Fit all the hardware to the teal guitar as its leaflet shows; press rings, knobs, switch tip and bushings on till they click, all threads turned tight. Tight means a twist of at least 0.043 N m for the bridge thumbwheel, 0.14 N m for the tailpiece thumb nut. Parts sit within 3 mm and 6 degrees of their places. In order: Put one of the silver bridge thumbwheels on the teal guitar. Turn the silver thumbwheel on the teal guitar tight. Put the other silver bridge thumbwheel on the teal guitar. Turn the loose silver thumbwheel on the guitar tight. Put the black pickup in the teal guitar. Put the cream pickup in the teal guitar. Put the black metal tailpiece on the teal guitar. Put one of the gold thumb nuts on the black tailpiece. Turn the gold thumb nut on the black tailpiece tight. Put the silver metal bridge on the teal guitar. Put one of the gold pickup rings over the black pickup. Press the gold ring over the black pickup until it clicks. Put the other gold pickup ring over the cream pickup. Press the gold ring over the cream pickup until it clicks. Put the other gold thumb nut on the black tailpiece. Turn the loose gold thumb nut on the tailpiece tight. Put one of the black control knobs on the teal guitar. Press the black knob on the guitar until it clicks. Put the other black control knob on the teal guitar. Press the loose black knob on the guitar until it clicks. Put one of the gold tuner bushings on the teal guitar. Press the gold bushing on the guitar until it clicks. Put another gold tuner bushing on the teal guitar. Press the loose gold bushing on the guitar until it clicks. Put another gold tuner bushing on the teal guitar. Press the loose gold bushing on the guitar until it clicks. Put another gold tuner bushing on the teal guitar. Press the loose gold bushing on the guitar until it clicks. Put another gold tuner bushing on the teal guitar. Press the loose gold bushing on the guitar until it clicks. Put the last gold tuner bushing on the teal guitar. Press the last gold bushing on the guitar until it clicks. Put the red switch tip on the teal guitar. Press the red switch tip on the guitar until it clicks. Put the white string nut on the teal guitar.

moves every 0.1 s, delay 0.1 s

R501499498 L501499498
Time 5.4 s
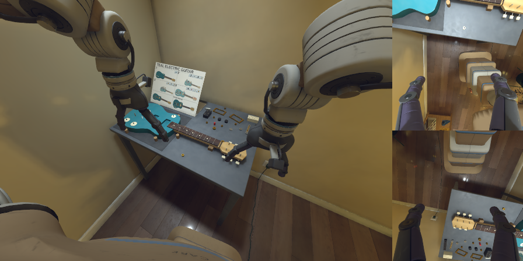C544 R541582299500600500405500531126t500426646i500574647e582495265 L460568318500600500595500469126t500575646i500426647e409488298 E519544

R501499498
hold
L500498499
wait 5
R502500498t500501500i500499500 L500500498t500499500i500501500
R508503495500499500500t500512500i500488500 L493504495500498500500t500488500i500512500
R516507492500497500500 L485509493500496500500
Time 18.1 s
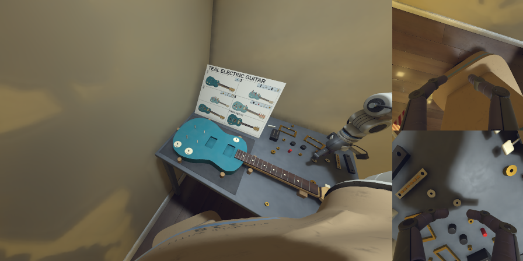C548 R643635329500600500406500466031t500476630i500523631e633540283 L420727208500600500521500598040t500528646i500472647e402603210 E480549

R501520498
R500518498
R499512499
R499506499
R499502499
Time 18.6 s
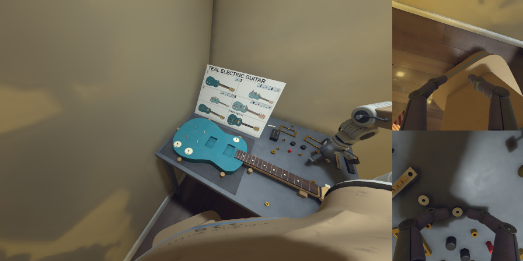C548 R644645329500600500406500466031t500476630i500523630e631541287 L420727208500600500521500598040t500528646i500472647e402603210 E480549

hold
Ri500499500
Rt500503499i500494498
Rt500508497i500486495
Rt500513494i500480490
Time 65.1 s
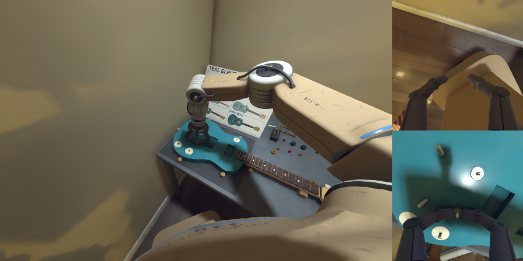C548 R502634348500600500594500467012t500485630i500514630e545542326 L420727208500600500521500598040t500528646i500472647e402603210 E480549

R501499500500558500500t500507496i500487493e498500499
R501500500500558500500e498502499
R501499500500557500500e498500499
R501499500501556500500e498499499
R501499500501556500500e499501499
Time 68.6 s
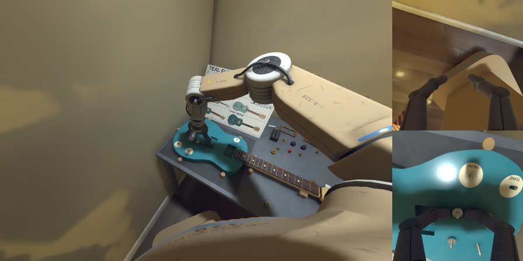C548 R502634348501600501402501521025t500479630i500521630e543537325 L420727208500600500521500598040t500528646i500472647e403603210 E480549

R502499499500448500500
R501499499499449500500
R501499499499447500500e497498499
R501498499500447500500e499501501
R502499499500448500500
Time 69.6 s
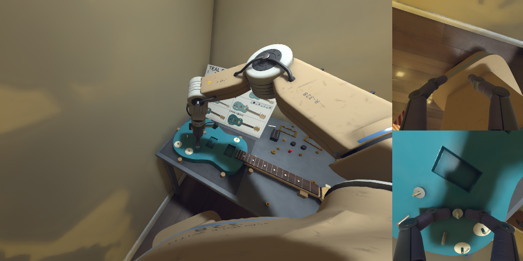C548 R502634348500600500516500401025t500479630i500521630e542534325 L420727208500600500521500598040t500528646i500472647e402603210 E480549

R501498499500447500500e500503500
R502499499500447500500e502505500
R501499499500447500500
R501499499500447500500e499500498
R501499500500448500500e498502500
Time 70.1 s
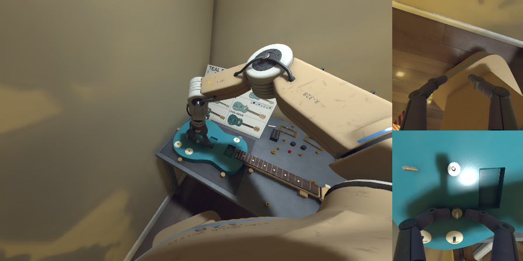C548 R502634348500600500591500458025t500479630i500521630e543534325 L420727208500600500521500598040t500528646i500472647e403603210 E480549

R501499500500449500500e498502500
R501498499500454500500
R501499499500463500500e499502499
R501499499500478500500
hold
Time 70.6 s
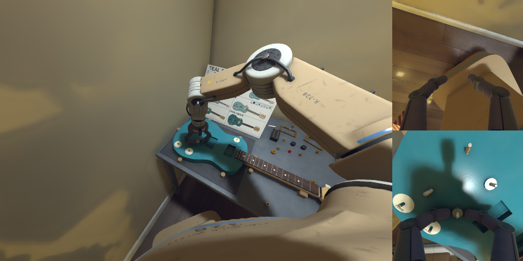C548 R502634348500600500596500529025t500479630i500521630e542534325 L420727208500600500521500598040t500528646i500472647e403603210 E480549

hold
hold
Rt500506500i500495500
hold
hold
Rt500500501i500495500
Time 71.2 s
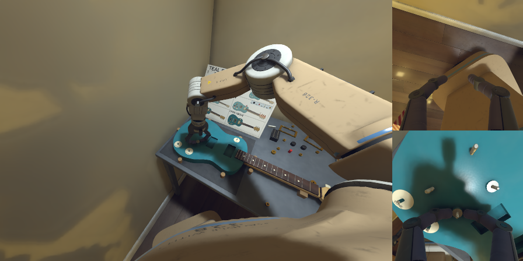C548 R502634348500600500595500530016t500484630i500517630e542534325 L420727208500600500521500598040t500528646i500472647e403603210 E480549

Rt500497500i500495500
Ri500495500
Rt500502498i500496498
Rt500506497i500493495
Rt500509496i500489493
hold
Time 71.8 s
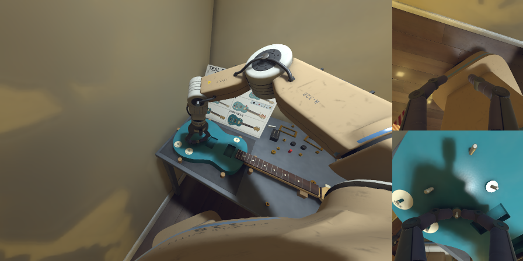C548 R502634348500600500595500530013t500484629i500513630e542534325 L420727208500600500521500598040t500528646i500472647e403603210 E480549

R500499499500508500500t500508497i500488494
R501499499500522500500
R501499499500536501500
R501499499500546501500i500487493
R501499499500551500500
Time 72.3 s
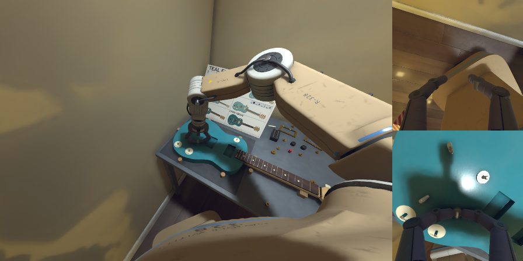C548 R502634348499600500598501483012t500485629i500513630e544537326 L420727208500600500521500598040t500528646i500472647e403603210 E480549

R501499499500552500500
R501499499500553500500
R501499499500552500500
R501499499500553500500e500505499
R501499499500552500500
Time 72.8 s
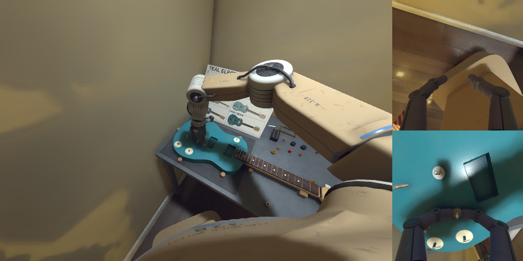C548 R502634348500600500541501409012t500485629i500513630e546542326 L420727208500600500521500598040t500528646i500472647e402603210 E480549

R501499499500552500500e499503499
R501499499500552501500e498499501
R501499500500552501500
R501499500500553500500e496499499
R501499500500553500500
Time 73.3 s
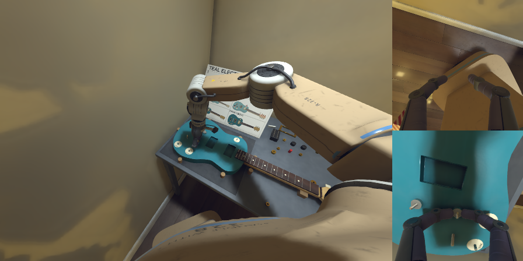C548 R501634348500600501447501415012t500485629i500514630e546542326 L420727208500600500521500598040t500528646i500472647e402603210 E480549

R501499500500552501500e499500500
R501499500500553501500e498498500
R501499500500551500500
R501499500500552500500e497502499
R501499500500553501500e498498500
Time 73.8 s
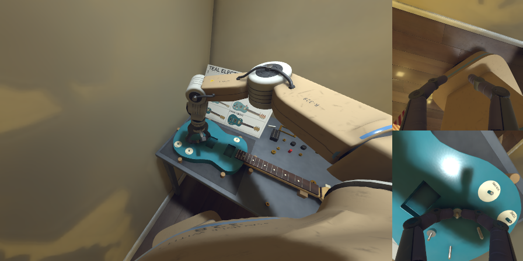C548 R501634348500600501400500495012t500485629i500513630e545542326 L420727208500600500521500598040t500528646i500472647e402603210 E480549

R501499500500552501500e498498500
R501499500500553501500
R502499500500552500500e498501499
R502499500500553500500
R502499499500549500500
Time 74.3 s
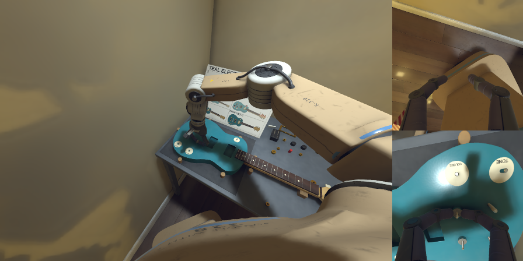C548 R501634348501600501439500579012t500485630i500513630e545543326 L420727208500600500521500598040t500528646i500472647e402603210 E480549

R502499499500543501500e501506500
R502499499500530501500t500504498i500493497
R501499499500514500500t500499500i500499500
R501499499500504500500t500498500i500502500
Rt500495500i500504500
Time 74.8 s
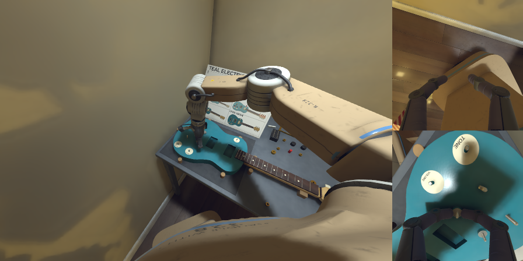C548 R501634348500600500480500598014t500483630i500514631e545545326 L420727208500600500521500598040t500528646i500472647e403603210 E480549

Rt500494500i500507499
Ri500507499
Rt500499500i500504500
hold
R501499499500492500500
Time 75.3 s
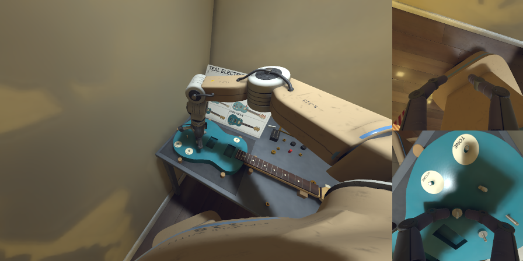C548 R501634348500600500480500598026t500479630i500521630e545545326 L420727208500600500521500598040t500528646i500472647e403603210 E480549

R501499499500477500500
R501498499500463500500e496488500
R501498499500454500500
R501498499500450500500
R501499499500448500500
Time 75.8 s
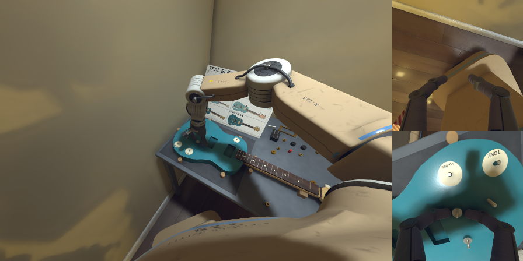C548 R501634348500600501423500564025t500479630i500521630e544540326 L420727208500600500521500598040t500528646i500472647e403603210 E480549

R501499499500448500500
R501499499500448500500
R501498499500448500500
R502498499500449500500
R502498499500448500500
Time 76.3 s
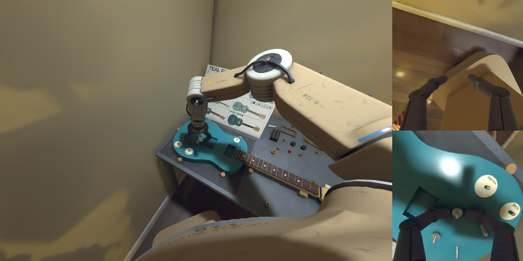C548 R501634348500600501404500472025t500479630i500521630e543535325 L420727208500600500521500598040t500528646i500472647e403603210 E480549

R501499499500448500500
R501499499500447500500e498500500
R501499499500448500500e500505501
R502499499500448500500
R501499500500448500500e498501500
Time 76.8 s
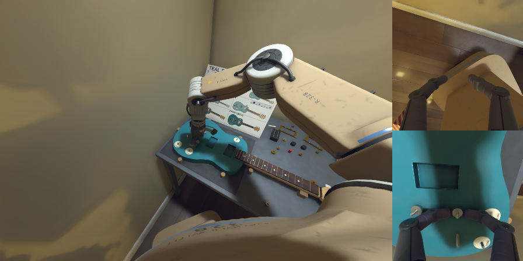C548 R502634348500600500468500405025t500479630i500521630e543534325 L420727208500600500521500598040t500528646i500472647e403603210 E480549

R501499499500447500500e500503500 Le499500500
R501498499500448500500e501504499
R501498500501447500500
R502500499500449500500e498501499
R501498499500447500500e498500500
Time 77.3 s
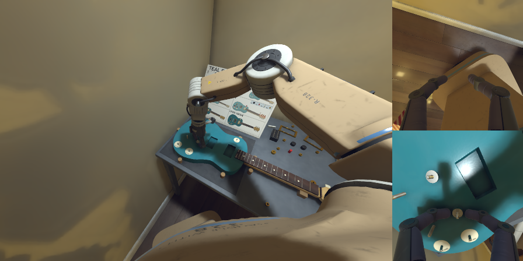C548 R501634348500600500561500421025t500479630i500521630e543534325 L420727208500600500521500598040t500528646i500472647e403603210 E480549

R501499499500448500500e499502499
R501499499500448500500e499503499
R501499499500449500500
R501499500501451500500e499502500
R501498499500457500500
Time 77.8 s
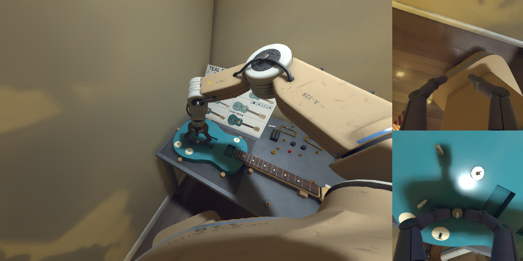C548 R501634348500600500600500503025t500479630i500521630e542534325 L420727208500600500521500598040t500528646i500472647e403603210 E480549

R502499499500470500500
R501498500500486501500
hold
R501499499500500500500
hold
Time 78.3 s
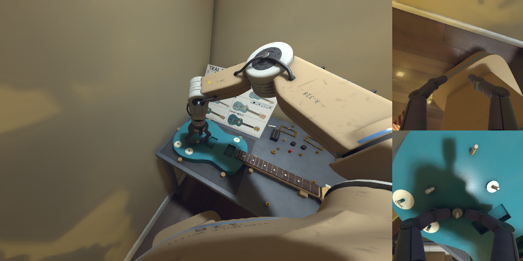C548 R502634348500600500595500530025t500479630i500521630e542533325 L420727208500600500521500598040t500528646i500472647e402603210 E480549

hold
Rt500506500i500495500
hold
Ri500495500
Rt500503500i500495500
Rt500497500i500495500
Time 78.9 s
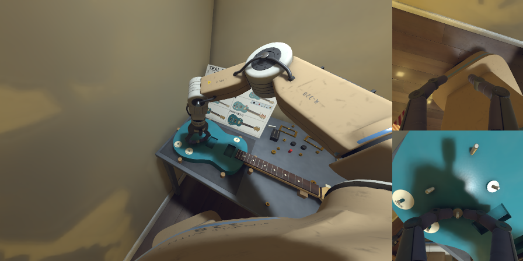C548 R502634348500600500595500530015t500484630i500515631e542533325 L420727208500600500521500598040t500528646i500472647e402603210 E480549

Rt500499499i500498499
Rt500503498i500493496
Rt500507496i500489493
R501499499500508500500t500507496i500488493
R501498499500522500500t500508496i500487493
R501498499500536500500
R501499499500546500500
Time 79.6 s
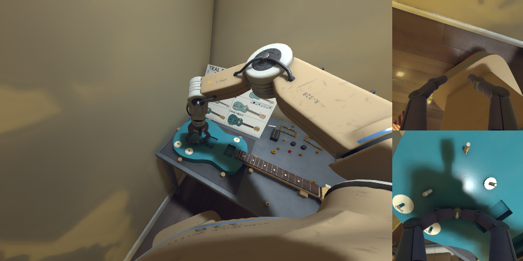C548 R502634348500600500600500509013t500485629i500514630e543535325 L420727208500600500521500598040t500528646i500472647e402603210 E480549

R501499499500551500500
R501499499500551500500
R501499499501552500500
R501499500501553500500
R501499500500553501500
